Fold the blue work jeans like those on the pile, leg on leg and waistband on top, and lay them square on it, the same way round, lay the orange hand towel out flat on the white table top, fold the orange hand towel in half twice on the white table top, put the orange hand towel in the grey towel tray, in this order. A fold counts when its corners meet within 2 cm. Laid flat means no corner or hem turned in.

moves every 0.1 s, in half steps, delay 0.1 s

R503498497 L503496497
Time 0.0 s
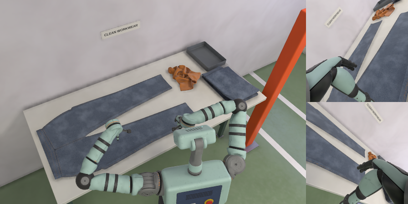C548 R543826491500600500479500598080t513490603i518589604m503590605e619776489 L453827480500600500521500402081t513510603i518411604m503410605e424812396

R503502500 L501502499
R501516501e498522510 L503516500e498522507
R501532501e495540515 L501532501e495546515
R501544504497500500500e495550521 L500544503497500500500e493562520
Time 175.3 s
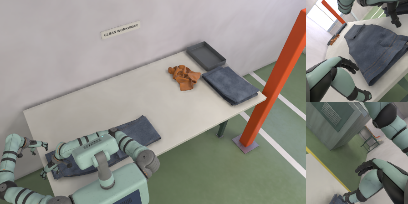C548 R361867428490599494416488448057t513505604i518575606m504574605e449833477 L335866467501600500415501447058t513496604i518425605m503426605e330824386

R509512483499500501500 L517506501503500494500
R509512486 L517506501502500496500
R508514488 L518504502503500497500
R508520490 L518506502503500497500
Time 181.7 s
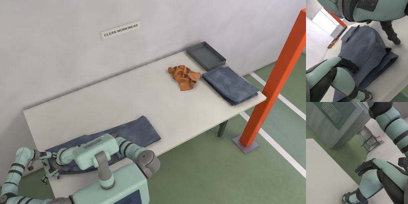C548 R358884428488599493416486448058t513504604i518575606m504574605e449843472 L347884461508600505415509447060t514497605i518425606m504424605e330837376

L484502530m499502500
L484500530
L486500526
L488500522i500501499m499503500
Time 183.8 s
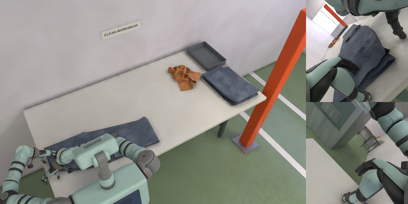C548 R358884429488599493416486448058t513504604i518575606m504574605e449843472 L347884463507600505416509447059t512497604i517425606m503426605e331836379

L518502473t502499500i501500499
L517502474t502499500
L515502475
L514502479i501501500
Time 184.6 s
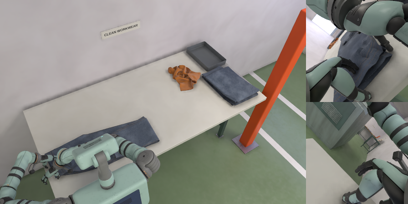C548 R358884429488599493416486448058t513504604i518575606m504574605e449843472 L351884455507600505416509447058t513496604i518425605m504426605e329836370

hold
Li499502501
L503500497
R504490499501500499500 L503496497
R506482497503500497500 L503488497
R507474496502500496500 L501476499t499500500i500502500
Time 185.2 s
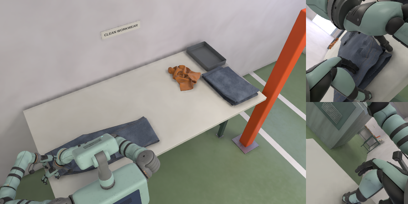C548 R358883429489599493416487448058t513504604i518575606m504574605e449842472 L351884455508600505416509447058t514496604i518425606m504425606e329836370

R510470496503500494500 L501470501
R510470499505500493500 L500468503i500499499
R510472502506500492500 L498470504t499500500m499500499
R510476508506500492500 L494474508
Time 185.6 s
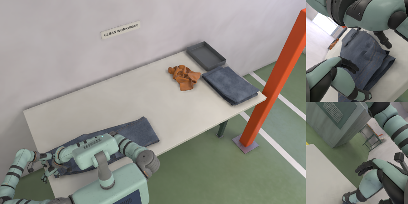C548 R359878428493600496415492447058t513504604i518575606m504574605e448837473 L351879455507600505415509447058t513496604i518427606m504425606e328833370

R508480515505500493500 L491476514
R506484522505500493500 L489480521
R504484526503500492500 L486482526
R503486533503500492500 L480484532
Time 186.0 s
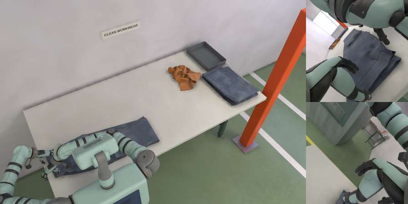C548 R361874432499600500415499447058t513504604i518575606m504574605e447832475 L348874458508600505415509447058t513496604i518425605m503425605e328831374

R501488537506500492500 L477486534
R501492537505500493500 L479490533
R501494534503500494500 L482492530
R502496526504500496500 L486494523
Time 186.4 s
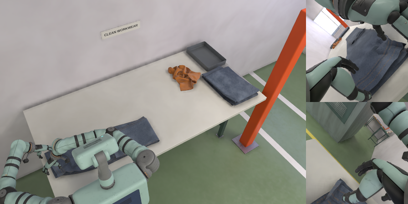C548 R360872440505600503415506447058t513504604i518575606m504574605e446829475 L343872466508600505415509447058t513496604i518425605m503425605e330830382

R501496518 L491496517
R502496509501500499500 L497496508
hold
hold
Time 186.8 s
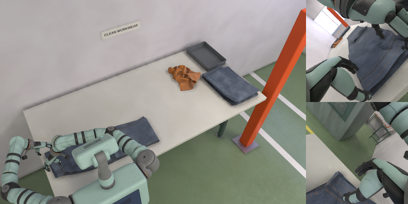C548 R360872444508600505415509447058t513504604i518575606m504574605e446828475 L340872470508600505415509447058t513496604i518425605m503425605e332830387

R503500500 L504500499
R503504503 L506504500
R504510504 L507510502
R506512503 L508512503
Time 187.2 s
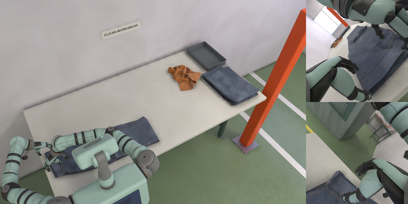C548 R360873445508600505416509447058t513504604i518575606m504574605e446828475 L340873470507600505415509447058t513496604i518425605m503425605e332831387

R504516504 L511516503
R504520504 L511518503
R506520503 L508520503
R506520503 L507520502e507506510
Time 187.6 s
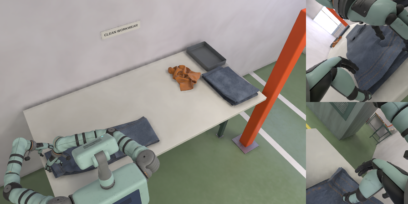C548 R361877446508600505416509447058t513504604i518575606m504574605e447831475 L342877471507600505415509447058t513496604i518425605m503425605e333833388

R504522502 L507520499
R503520500 L504520499
R503518500 L504518499
R503514500 L503514500
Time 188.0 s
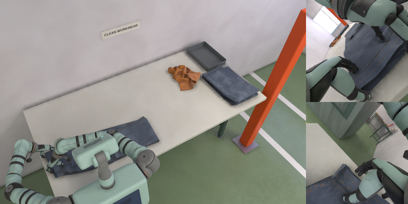C548 R361883446508600505416509447058t513504604i518575606m504574605e447834474 L343883471508600505415509447058t513496604i518425605m503425605e334835389

R503510500 L503510500
R504506499 L503506497
Rt499500500m500501500 Li500500501m500500501
R503504500
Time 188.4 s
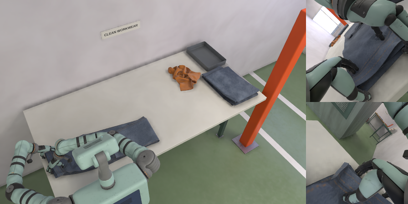C548 R361884446507600505415509447058t513504604i517575605m503574605e447835473 L343885471507600505415509447058t512496604i518425605m503425605e334836389

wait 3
R503504500t500502500i500498500m500499500 L503506500t501498500m501502500
Rt500506500i500497500m500498500 L504506502t501496501m500501500
R504504502t500513500i500492500m500496500 L504506502500500497500t501490500i500503500m500503500
R507504502503500497500t501519499i500487500m500493500 Lt501486500i500505500m500504500
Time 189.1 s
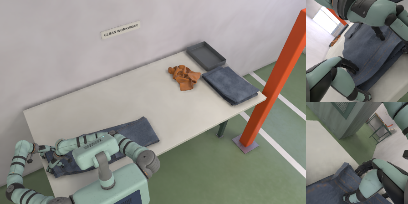C548 R361885446507600504415508447057t513505604i518574605m503574605e448836473 L343885471507600505415509447058t512497604i518426606m503426605e334836389

Rt501518498i500486500m500493500 L506506500t501480499i500508500m500505500
R506504503502500496500t501516497i500486499m500492499 L507506502501500499500t501479498i500510499m500506499
R506504503t501511498i500489499m500492499 Lt501482497i500511499m500508499
R506504503t500506499i500493499 L503504500t501486497i500512498m500509499
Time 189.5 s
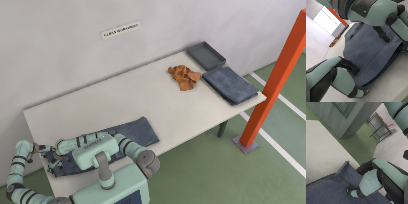C548 R361885447508600505415509448032t513521604i518564605m503567605e448835474 L344885472508600506416510447040t513483604i518431606m503430605e335837389

Rt500501500i500498500m500498500 Lt500493499i500510499m500508500
R506502500501500499500t499495501i500502500m500501501 L501504499500500500500t500499500i500506499
R506502500503500497500t499491501i500504500m500502501 L501504499t499502501i500504500
R504502502t499493502i500503501m500500501 L501504499500500500500t499503501i500503500
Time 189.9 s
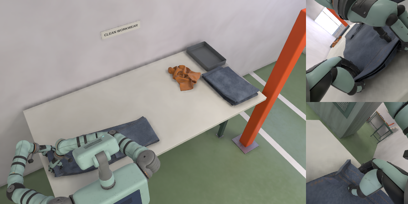C548 R362885447509599506415511448025t513523603i517560605m503562604e448835474 L344885472509599506416511447022t514472602i518438605m503437604e335837389

R506502503t500494501m500499501 L501504499t499504501i500502500m500503500
Rt500498501i500500501m500498501 L503504500499500499500t499507502m500501501
R506504503500500497500t500504500i500499500m500499500 Lt499502501i500501500m500500501
R506504503t501511498i500494499m500497499 L504504499t500496500i500503500m500501500
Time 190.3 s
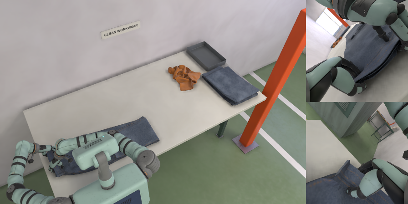C548 R362884447510599506416511448031t513518604i517561605m503562605e448835474 L345885473511599507416513447026t513477604i518439605m503438605e335837390

R507504505t501517496i500489498m500495499 L504504499500500500500t500489497i500507499m500503499
R508504503501500499500t501517495i500488497m500494498 L506504500t501484495i500511498m500505499
R507502502t501514496i500491498m500495499
R506502500501500499500t501511497i500492498m500495499 L503504500500500500500t500490497i500509498m500504500
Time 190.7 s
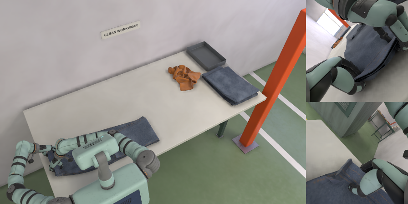C548 R363885448511599507416513448016t513528603i517555604m503558604e448835474 L345885473512599507416514447017t514470602i518442605m503439604e335838389

R504502502 L503504500t500493498i500508498m500504499
R506502503501500499500t501509497i500492498 L504504499t500493498
R507502502t501510497i500491498m500496499 Lt500493498i499508498m500504499
R507502502 L506504500t500492498m500504500
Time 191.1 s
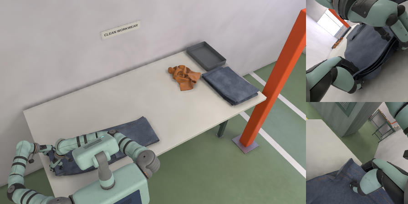C548 R364885448512599507416514448011t513531602i517554604m503556604e448834475 L346885473512599508416514447011t514466601i518445604m503442604e335838389

R507502502m500496499 Li500508498
R507502502t501510496i500491497m500495499 L504504502t500492497i500508498m501504500
R508502503t502510497 L506504503t500491497i500508498
L507504502i500508498m500504499
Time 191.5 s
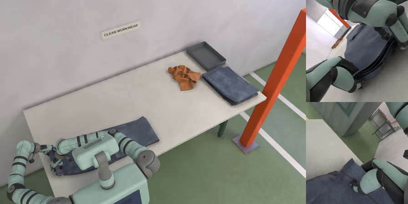C548 R364885448512599508416514448008t513533602i518553604m503555604e449834475 L346885473512599508416514447009t515466602i518446604m503444604e335838390

R506502503 L507504502m500504499
R507502502i499491497 Lt500490496i500508498
R508502503m501496499 L507504502i499508498
Rt502510496 L507504502
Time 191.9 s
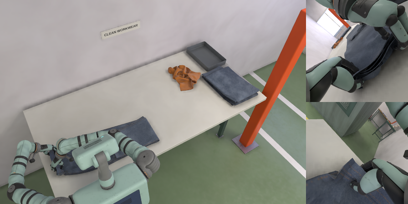C548 R365885449512599508416514448007t513533602i518552604m503554604e449834476 L347885474512599508416514447008t515466602i518447604m503445604e335838390

Lm500504499
Li500509497
Lt500489496
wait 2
R506494500 L504496502
R506484500499500501500 L506488500497500503500
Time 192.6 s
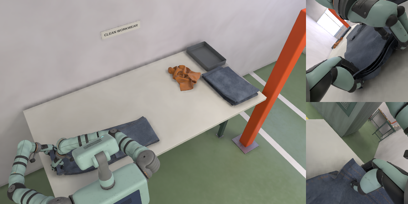C548 R365885449512599508416514448007t513534602i517552604m504554604e450835476 L347885474512599508416514447007t515466602i518448604m503446604e335838390

R506474500496500504500m500496499 L507476502497500506500
R506462500495500507500 L507462502497502506500
R508452500497500508500m500496499 L510452502495502507500
R508448500495500507500i500492498 L513448502495500507500
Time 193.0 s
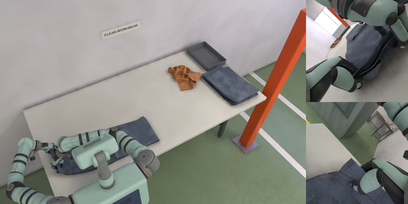C548 R365881449510599506415511448006t513533602i517551604m504553604e451833478 L348881475509599506416511447006t515466602i518448604m503447604e335835391

R510446502494500505500 L514446504497500506500m500503499
R510446502497502506500t502511496i500491498 L513446505497502506500
R513446505498502504500 L514446506498504504500
R515446505497502503500m500496499 L517446506498504504500t500489496
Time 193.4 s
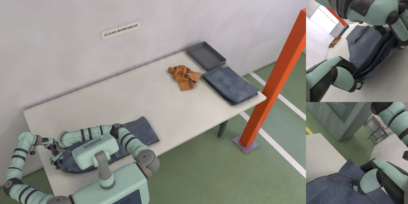C548 R367868450504600503415505448005t513533602i517550604m504552604e454828482 L350869476504600503415505448006t515466602i518448604m503447604e334828392

R515448505497502503500t502512496i500491497 L520448507497502506500
R518450505498502504500 L522450507e505466523
R520450507498502504500m500496499 L524450508499502501500i499509497
R520452507499504501500t501513495i499491497 L522450510499504501500
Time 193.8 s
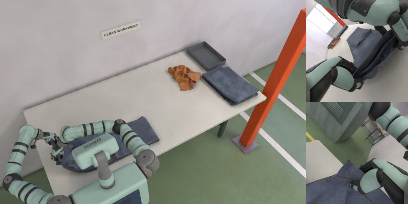C548 R370857451501600501414502450005t513533603i518550605m504551604e457823486 L353858477501600501414501450006t515465603i518447604m503447604e334821395

R521454508t501514495 L525454510
R524454508i499490496m500495498 L528454513500502500500i500510497
R526454511500502500500 L531454513
R528456513 L533458513500502500500m500504499
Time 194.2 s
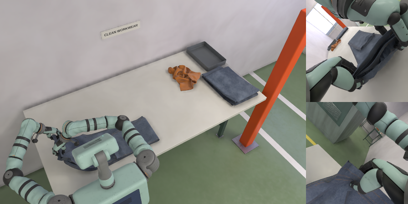C548 R374848453500600501413501451005t513533603i518550605m504551605e461817489 L358848480500600500413500452006t514465603i517447604m503447604e336815399

R528460510500502500500 L529462511
R525468510 L525468510500502500500t500488495
R520476507 L521476508
R513482505499502499500 L515482505
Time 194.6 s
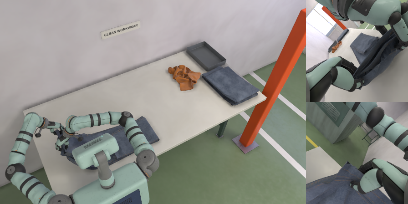C548 R379840456500600501412500453005t513533603i518550605m504551605e466812492 L364841483500600500412500452006t515466603i518448605m503447604e338811403

R507488502 L508490500
R503494497500500500500 L504496499
hold
hold
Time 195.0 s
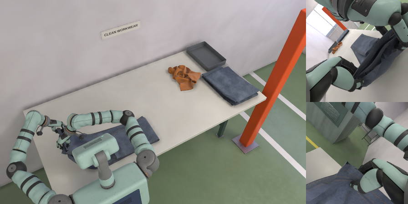C548 R381838457500600500412500453005t513533603i518550605m504551605e468811492 L366838484500600500412500453006t515466603i518448605m503447604e339810405

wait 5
B500498500
B500492500
B500482500
B500472500
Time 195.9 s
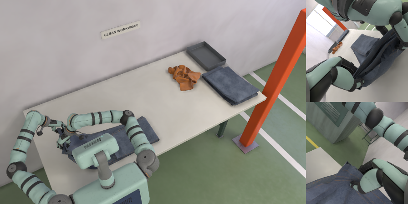C548 R382838457501600501412501453005t513533603i518550605m504551605e469811493 L367838484501600500412501453006t515466603i518448605m503447604e341810406

R511494503 B499464500
B499456499
L504496499501502501500 B499449499
L501496499 B499443499
